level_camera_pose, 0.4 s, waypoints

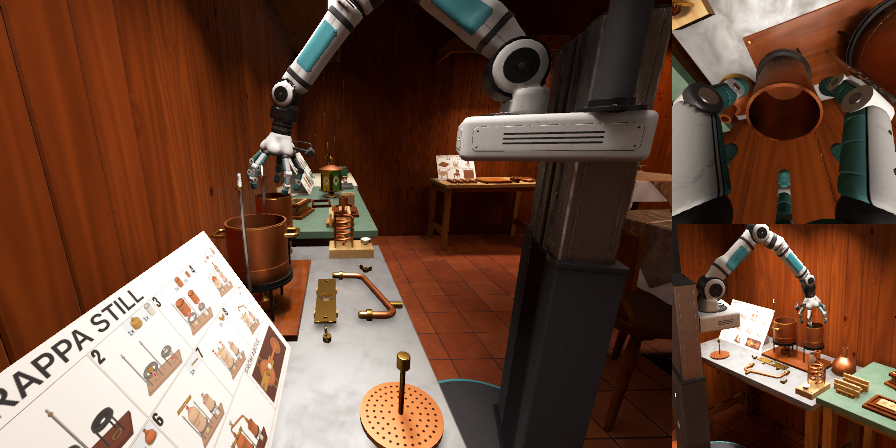R -194 120 925, -23 97 6, -92 -20 -35, 130, tips 0 -73 146, 70 -23 147, 43 59 147, -43 59 147, -69 -22 147. Base. Camera 425, 0 26 96, 100 2 0
R452530481477597506408480465130t500500500i500500500m500500500r500500500l500500500 B500500500

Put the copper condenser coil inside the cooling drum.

R465523492468594513409473470106t500513500i488504500m491489500r508489500l512504500
